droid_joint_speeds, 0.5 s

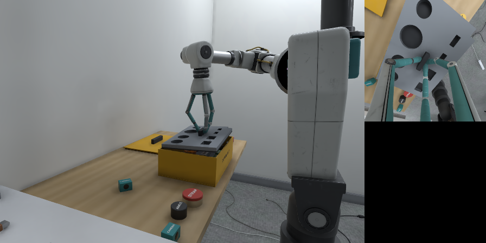R joints 118 68 -106 126 -79 96 52, 361 -259 147, -6 -7 -100, -100 -7 7, 6, tips 0 -17 199, 3 4 199, -5 4 197. Torso joints 284. Base. Camera 79 539 343, 42 -89 -19, -90 -43 2

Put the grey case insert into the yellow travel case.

[-0.04, -0.02, -0.01, 0.00, -0.04, -0.03, 0.01, 0.89, 0.000, 0.000, 0.000, 0.000, 0.000, 0.000, 0.000, 0.000, 0.000, 0.000, 0.000, 0.000, 0.000]
